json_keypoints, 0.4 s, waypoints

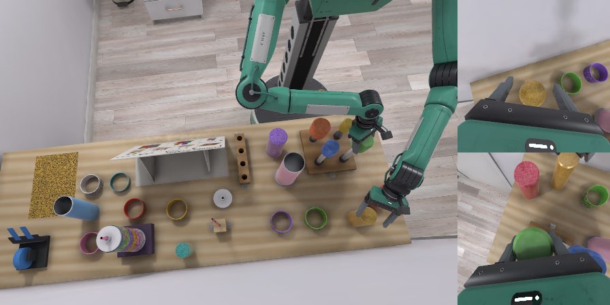R 558 29 993, 34 20 -92, 51 -86 0, 62. L 820 18 943, 52 -29 -80, -48 -88 1, 86. Base. Camera 871 -460 1975, -33 -1 -95, 10 99 -4
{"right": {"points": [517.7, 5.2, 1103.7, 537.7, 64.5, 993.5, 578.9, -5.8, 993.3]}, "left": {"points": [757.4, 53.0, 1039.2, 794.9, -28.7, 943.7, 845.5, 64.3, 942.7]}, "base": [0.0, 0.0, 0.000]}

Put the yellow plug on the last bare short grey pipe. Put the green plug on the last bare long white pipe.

{"right": {"points": [518.4, 4.5, 1079.4, 541.4, 58.4, 969.1, 576.6, -1.5, 969.0]}, "left": {"points": [754.9, 51.1, 990.9, 792.5, -30.5, 895.4, 843.0, 62.5, 894.5]}, "base": [0.0, -0.1, 0.000]}
